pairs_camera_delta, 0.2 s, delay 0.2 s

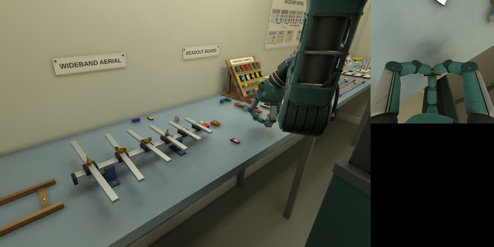R 292 2 754, 0 90 44, 85 24 -48, 8, tips 0 -11 135, 10 6 136, -13 7 137. Base. Camera 368, 0 -90 -44

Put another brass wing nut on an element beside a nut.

position x=-7 y=-3 z=-4 rotation rx=-0.2 ry=-1.0 rz=-0.4 grip=-8 thumb thumb_x=+0 thumb_y=+3 thumb_z=-2 index index_x=-7 index_y=-4 index_z=-4 middle middle_x=+8 middle_y=-5 middle_z=-5 | base forward=+0 left=+0 turn_left=+0.0
